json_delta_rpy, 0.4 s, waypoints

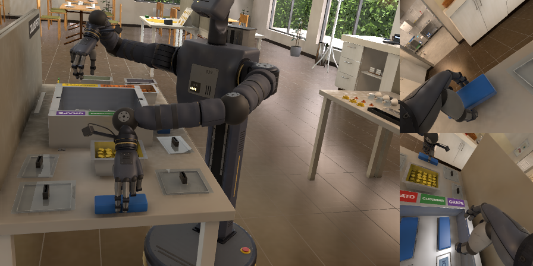R 371 -369 219, 0 0 -100, 96 27 0, 66, tips 15 6 124, 24 87 125, 6 88 125, -10 40 66, -22 39 60. L 689 144 7, 0 -1 -100, -65 -76 0, 66, tips 15 -6 124, 24 -87 125, 6 -87 126, -10 -40 66, -21 -39 60. Base. Camera 1393 837 576, -79 -51 -34, -57 82 9

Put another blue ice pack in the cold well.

{"right": {"position": {"x": 0.0, "y": 0.0, "z": -0.1}, "thumb": {"thumb_x": 0.0, "thumb_y": -0.4, "thumb_z": -0.1}, "index": {"index_x": 0.0, "index_y": -0.4, "index_z": -0.1}, "middle": {"middle_x": 0.0, "middle_y": -0.4, "middle_z": 0.0}, "ring": {"ring_x": -0.1, "ring_y": 0.0, "ring_z": -0.1}, "little": {"little_x": 0.2, "little_y": 0.1, "little_z": 0.0}}, "left": {"position": {"x": 0.2, "y": 0.0, "z": -1.3}, "grip": 0.53, "thumb": {"thumb_x": 0.1, "thumb_y": -7.4, "thumb_z": 0.0}, "index": {"index_x": 0.0, "index_y": 9.4, "index_z": 0.0}, "middle": {"middle_x": 0.0, "middle_y": 8.7, "middle_z": 0.0}, "ring": {"ring_x": 0.0, "ring_y": 0.0, "ring_z": -0.7}, "little": {"little_x": 0.2, "little_y": 0.0, "little_z": 0.1}}, "base": {"forward": -0.1, "left": 0.0, "turn_left": 0.0}}
